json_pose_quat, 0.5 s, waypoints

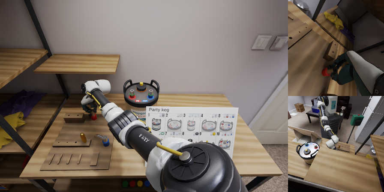R 652 -413 82, 6 -13 -99, 89 46 0, 16, tips 15 29 124, 24 61 125, 6 61 125, -9 40 61, -21 40 55. Base. Head -56 38. Camera 54 -76 699, 42 -65 -63, -83 -56 2
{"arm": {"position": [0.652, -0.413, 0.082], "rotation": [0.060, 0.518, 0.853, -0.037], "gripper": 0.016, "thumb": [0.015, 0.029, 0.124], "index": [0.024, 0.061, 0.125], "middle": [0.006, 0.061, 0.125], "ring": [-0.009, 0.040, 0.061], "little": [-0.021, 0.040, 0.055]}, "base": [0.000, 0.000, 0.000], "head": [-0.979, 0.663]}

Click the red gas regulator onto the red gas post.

{"arm": {"position": [0.648, -0.412, 0.103], "rotation": [0.058, 0.536, 0.841, -0.038], "gripper": 0.002, "thumb": [0.016, 0.041, 0.120], "index": [0.023, 0.054, 0.123], "middle": [0.006, 0.056, 0.123], "ring": [-0.010, 0.041, 0.056], "little": [-0.021, 0.041, 0.052]}}
